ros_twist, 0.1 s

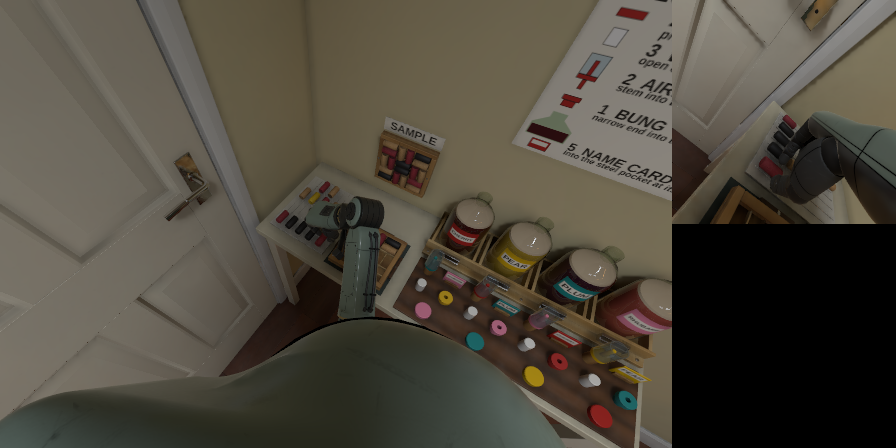R 532 234 60, 17 1 -99, 22 97 4, 10, tips 20 36 149, 21 77 150, 8 52 90, -13 48 79. Base. Head 21 55. Camera 98 27 802, 53 21 -82, 36 -93 0

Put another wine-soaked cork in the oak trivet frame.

twist: {linear: {x: 0.006, y: 0.026, z: -0.019}, angular: {x: 0.00, y: 0.00, z: 0.00}}
gripper: {position: 0.010}
thumb: {thumb_x: 0.000, thumb_y: 0.000, thumb_z: 0.000}
index: {index_x: 0.000, index_y: 0.000, index_z: 0.000}
middle: {middle_x: 0.000, middle_y: 0.000, middle_z: 0.000}
ring: {ring_x: 0.000, ring_y: 0.000, ring_z: 0.000}
cmd_vel: {linear: {x: 0.000, y: 0.000}, angular: {z: 0.00}}
head: {pan: 0.00, tilt: 0.00}
